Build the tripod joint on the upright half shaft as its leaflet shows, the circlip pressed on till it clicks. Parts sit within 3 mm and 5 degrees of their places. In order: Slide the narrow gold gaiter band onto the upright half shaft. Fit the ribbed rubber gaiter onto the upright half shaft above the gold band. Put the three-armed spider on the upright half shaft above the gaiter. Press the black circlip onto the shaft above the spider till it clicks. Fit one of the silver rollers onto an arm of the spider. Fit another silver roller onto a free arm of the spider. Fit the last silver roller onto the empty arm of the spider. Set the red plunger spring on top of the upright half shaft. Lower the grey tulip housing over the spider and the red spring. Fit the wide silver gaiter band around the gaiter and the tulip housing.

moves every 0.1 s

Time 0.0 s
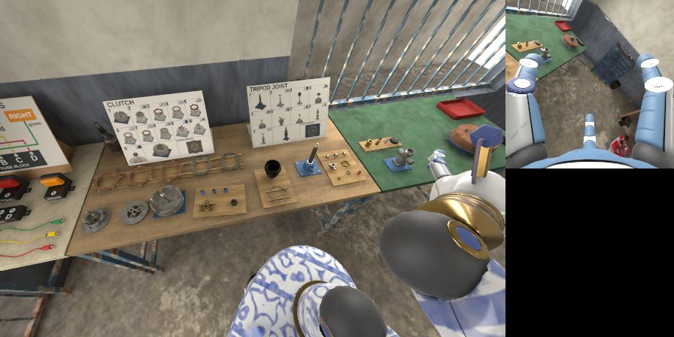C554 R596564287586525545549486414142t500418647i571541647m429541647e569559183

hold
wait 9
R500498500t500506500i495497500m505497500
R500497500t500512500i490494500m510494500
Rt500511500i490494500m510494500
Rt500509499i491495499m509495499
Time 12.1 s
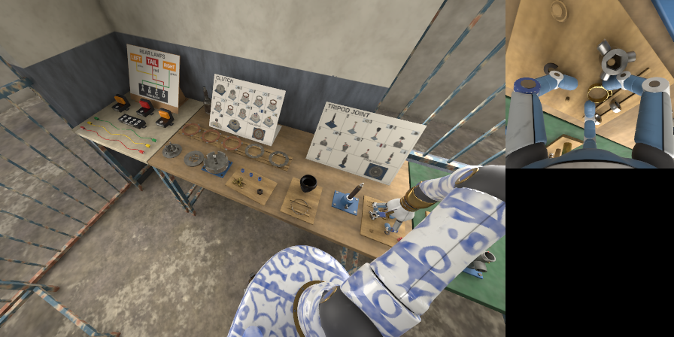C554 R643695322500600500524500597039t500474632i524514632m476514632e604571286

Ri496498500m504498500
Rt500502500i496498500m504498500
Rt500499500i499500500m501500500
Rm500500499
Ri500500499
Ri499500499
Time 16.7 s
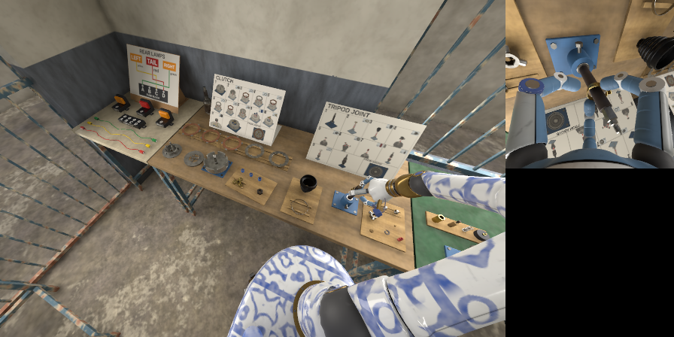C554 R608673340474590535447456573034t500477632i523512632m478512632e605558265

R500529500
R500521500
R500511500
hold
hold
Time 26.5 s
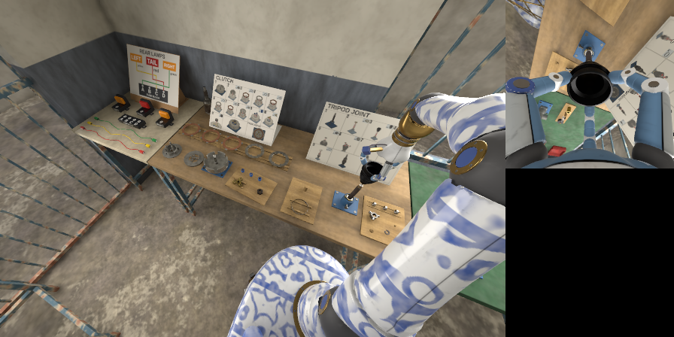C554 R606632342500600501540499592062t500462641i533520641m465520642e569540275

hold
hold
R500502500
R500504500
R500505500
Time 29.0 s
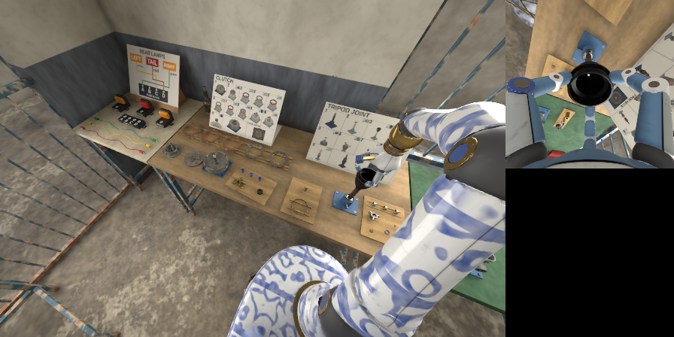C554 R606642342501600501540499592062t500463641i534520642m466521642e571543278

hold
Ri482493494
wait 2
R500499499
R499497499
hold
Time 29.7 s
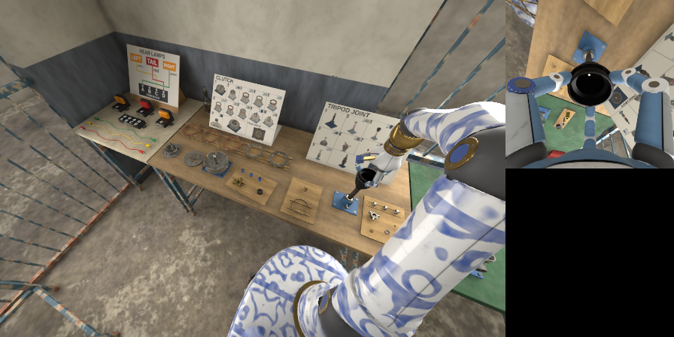C554 R606642342500600501540499592062t500463641i534520641m466521642e570542278

R499500499
R500502500
R500504500
R500505500
R499507499
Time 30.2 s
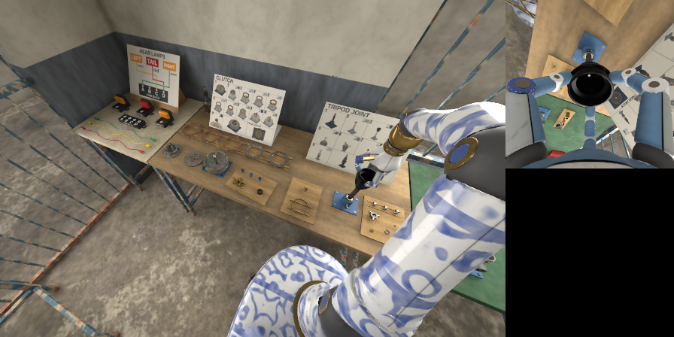C554 R606642342501600501540499592062t500463641i533521641m465521642e571542278

R500500500
Rt500508497i483493495
hold
hold
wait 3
R499501499
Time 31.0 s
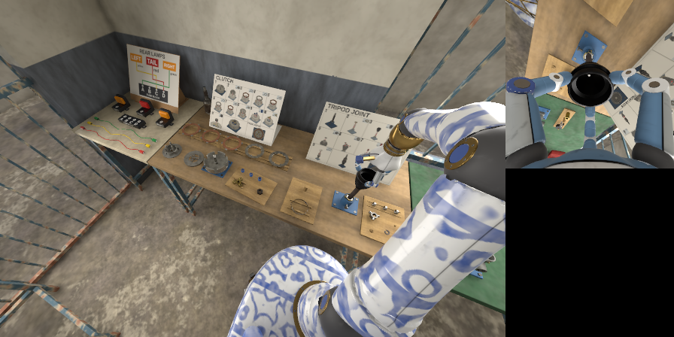C554 R606642342500600501540499592062t500463641i533521641m465521642e570542278

R499502499
hold
R500503500
hold
R500501499500500501500
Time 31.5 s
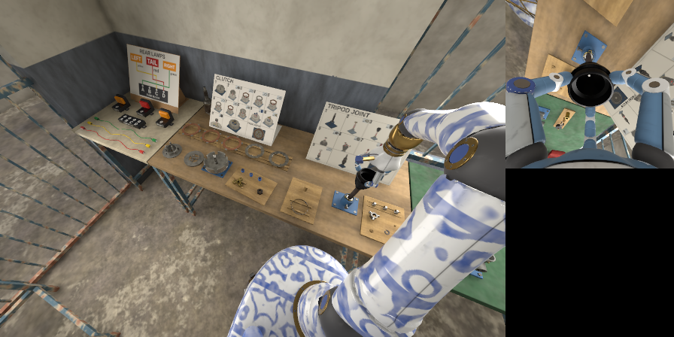C554 R606642342501600501540499592062t500464641i533521641m465521642e570542278

hold
R499501499
R499500499
R498499500
R499500501
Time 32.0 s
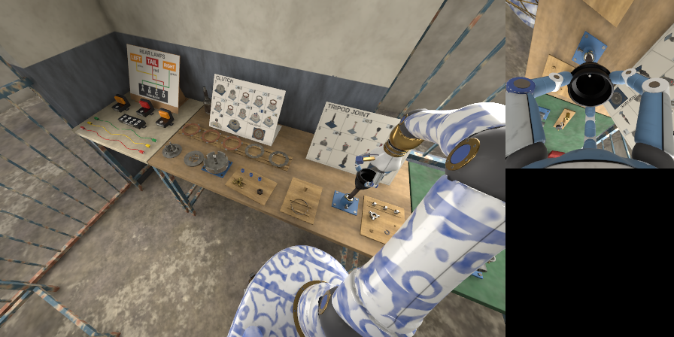C554 R605642342500600501540499592062t500463641i533521641m465521642e570542277

R500499502
R501499502
hold
R500501501t500508498m519493494
R500503501
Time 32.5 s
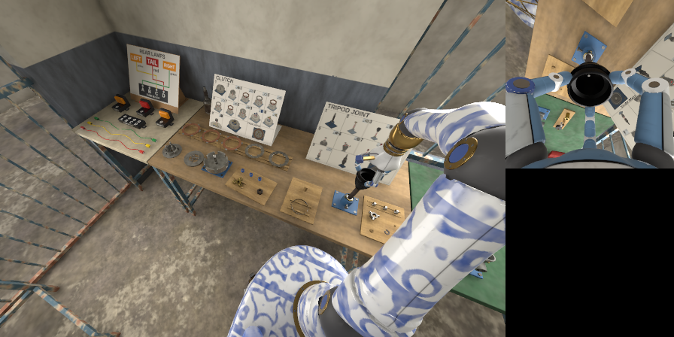C554 R606642342500600501540499592062t500463641i533521641m465521642e571542278

R500504500
hold
R499503501
R501502501
R501501499
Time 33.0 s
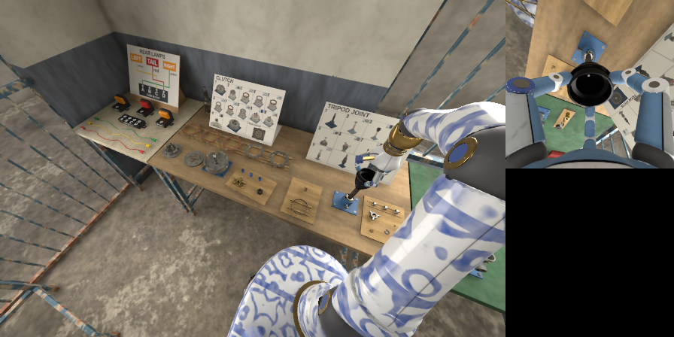C554 R606642342500600501540499592062t500463641i533521641m465521642e571543278

R500502499
R500503499
R500503500
R500504500
R501503500
R501502499
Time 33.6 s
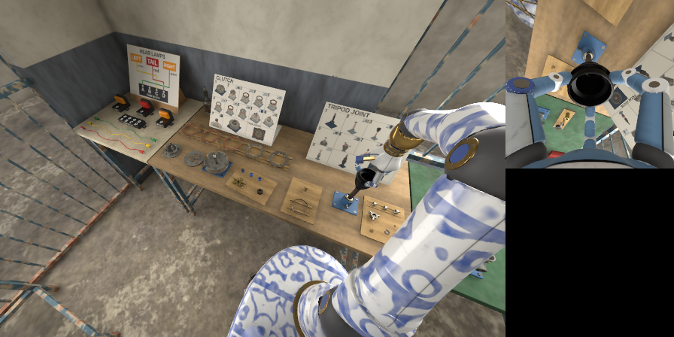C554 R606642342500600501540499592062t500463641i533520641m465521642e571542278

R500502499
hold
R500503499
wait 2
R501503499
R500502498
hold
R500501498
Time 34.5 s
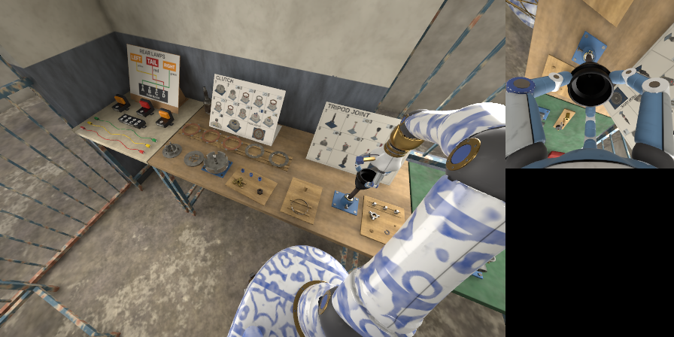C554 R606642342500600502540498592062t500463641i534521641m466522642e570542277

R499500499
hold
R498499500
R498499501
R499501502
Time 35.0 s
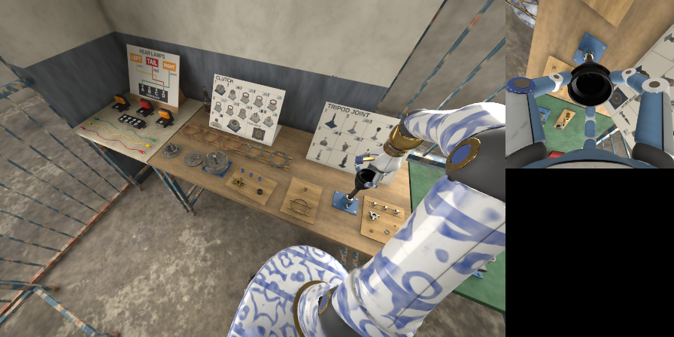C554 R605642342500600501540499592062t500463641i534521641m465522642e570542277

R500502501
R499503500
hold
R499503501
R499502502
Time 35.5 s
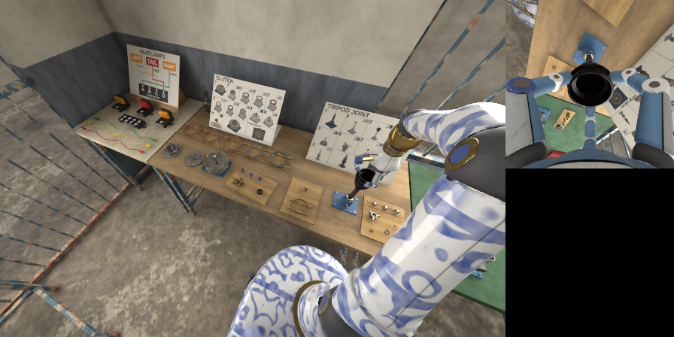C554 R605642342501600501540499592062t500463641i534521641m465522642e570542278

R499501503
hold
R500500502
hold
R500501501
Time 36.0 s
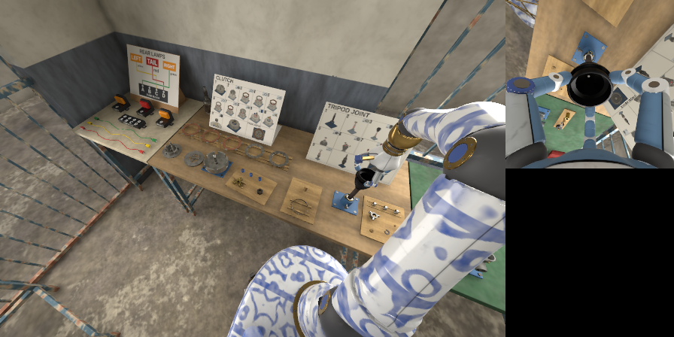C554 R605642342500600501540499592062t500463641i533520641m465521642e570542278

R500502500
hold
R499503500
R500503501
R501502502
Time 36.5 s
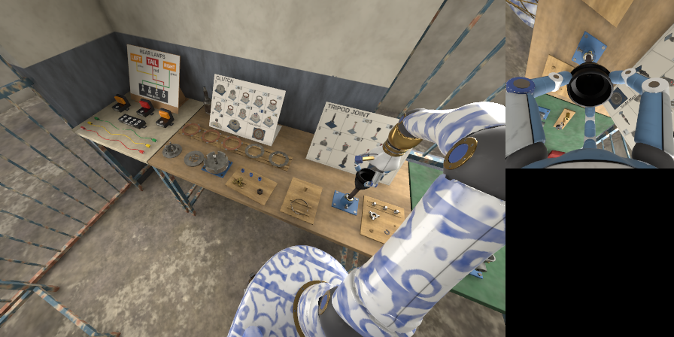C554 R606642342500600501540499592062t500463641i533520641m465521642e570542278

R501501503
R501501502
R502500501
hold
R500501501
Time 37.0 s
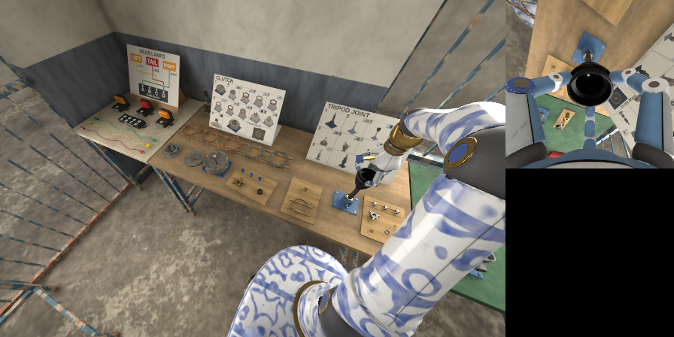C554 R606642343500600501540499592062t500463641i533520641m465521642e571543278

R499502500
hold
R500503501
R500503500
R501502499t500507499i482493494m519493495
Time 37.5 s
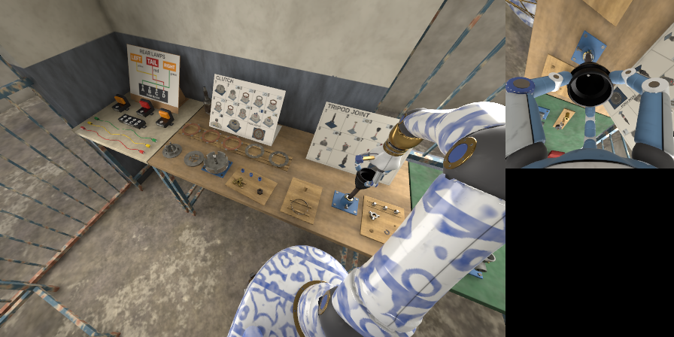C554 R606642343500600501540499592062t500463641i533520641m465521642e571543279

R501501500
R501502500
hold
R500503500
R500504500
hold
R502502498
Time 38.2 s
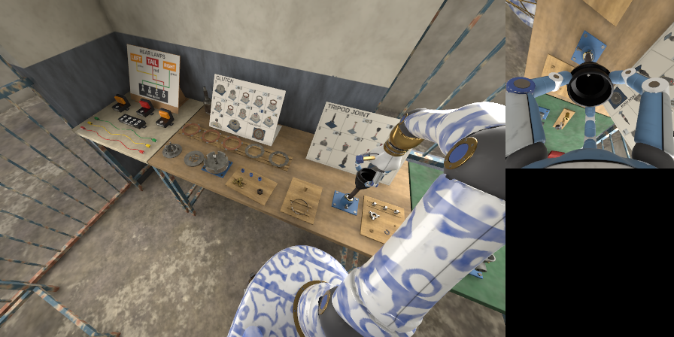C554 R606642343500600501540499592062t500463641i533520641m466521642e571543278

R502502497
R501501497
R500501497
R500501497
R500499498
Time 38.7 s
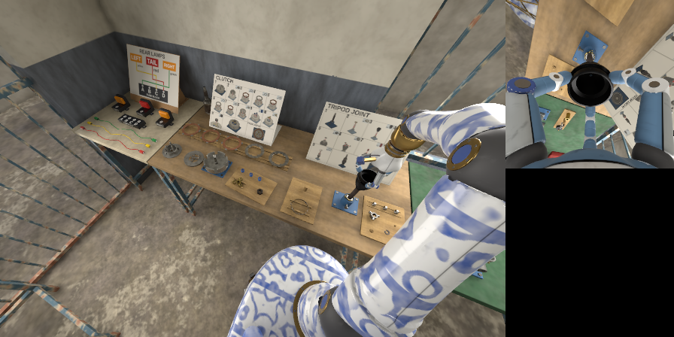C554 R606643341500600501540499592062t500463642i533520641m466521642e571542277

R499498500
hold
R500501501
R500503500
R500503500
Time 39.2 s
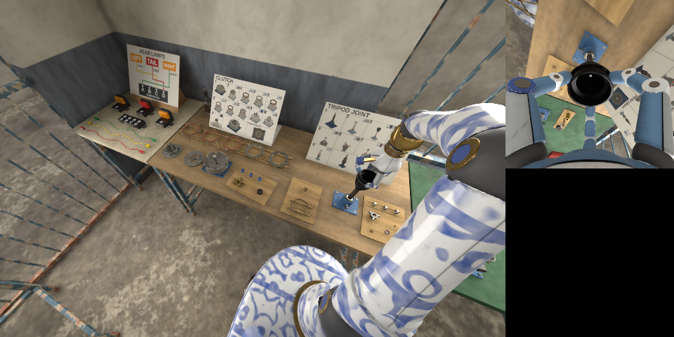C554 R606643341500600501540499592062t500463642i533520641m466521642e571542278

R500503500
R500503500
R500503500
R500504500
R500505500
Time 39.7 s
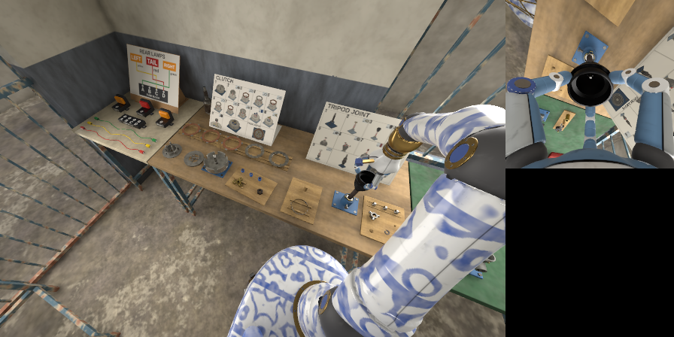C554 R606645341500600501540499592062t500463642i533520641m466521642e571543278

R500505500500500501500
R500506500
R500507500
R499507500
R499506500
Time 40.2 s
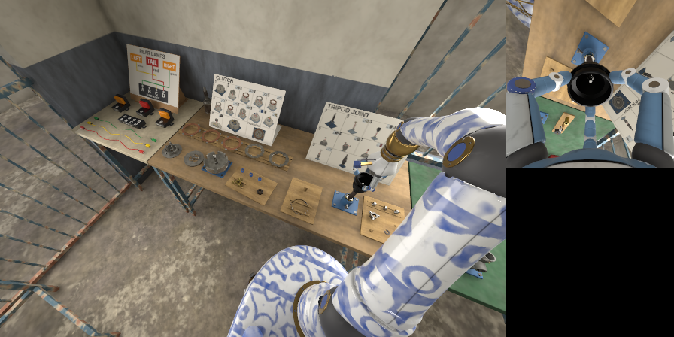C554 R606649342499600501540499592062t500463642i533520641m465521642e572544280

R500507500499500501500
R500507500
R500506500
R499504499500500499500
R499504499i482494495m518492495
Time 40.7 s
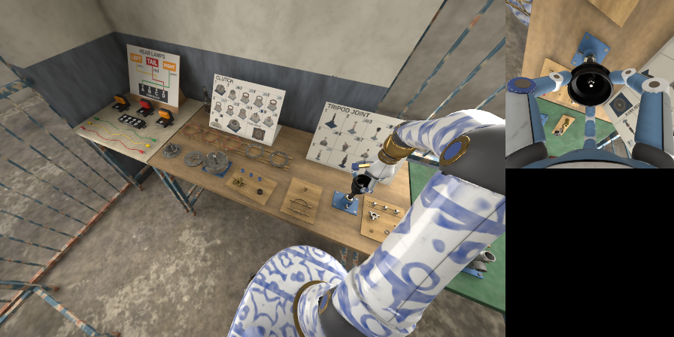C554 R606652341500600500540500592062t500463642i533520641m466521642e573545281

R500504500
R500504500
R500504500
R500505500
R500506500
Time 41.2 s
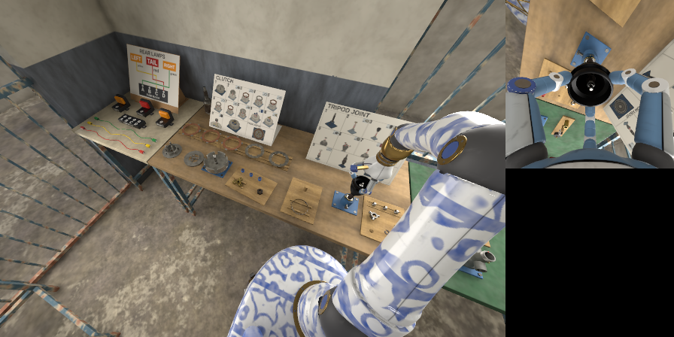C554 R606654341500600500540500592062t500463642i533521641m465521642e573546282

R500506500
R500506500
R500506500
R500507500
R500507500
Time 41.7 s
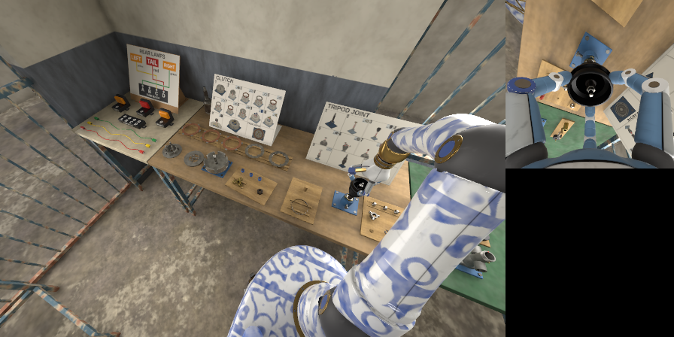C554 R606658342500600500540500592062t500463642i533521641m465521642e574547284

R500507500
R500506499
R500506499500501501500
R500507500
R500506500499500501500
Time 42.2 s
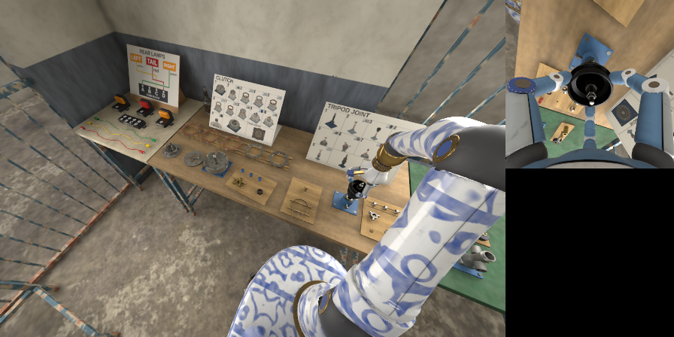C554 R606662341499600500541500591062t500463642i533521641m465521642e576548285

hold
R500501500
R499500500501500500500
hold
R500500500
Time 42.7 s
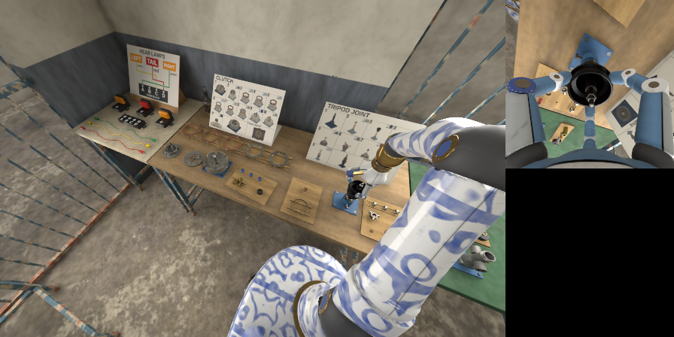C554 R606662342499600501540500591062t500463642i533521641m465521642e576549286

R500500500500500500500
hold
hold
Rt500508497i484493494m519493494
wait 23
R500499500500500499500
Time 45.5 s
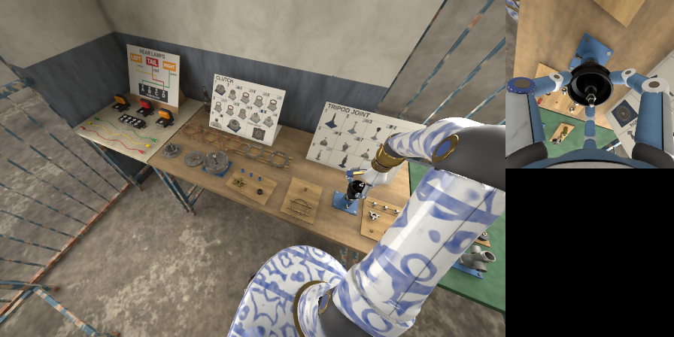C554 R606662342499600501540500591062t500463641i533521641m465521642e576549286

hold
R500500500500500500500
hold
R501500500500500501500
hold
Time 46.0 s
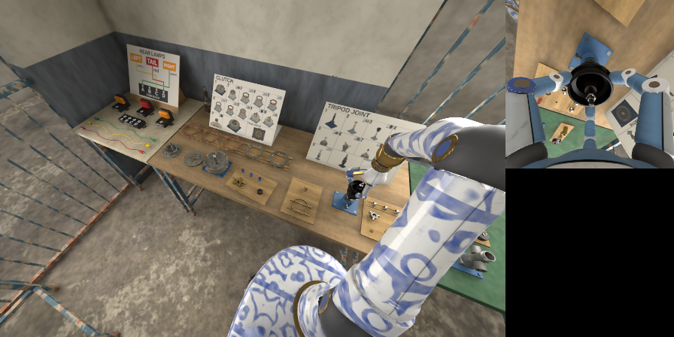C554 R607662342499600501540500591062t500463641i533521641m465521642e576549286

hold
R500499500500500501500
hold
hold
hold
hold
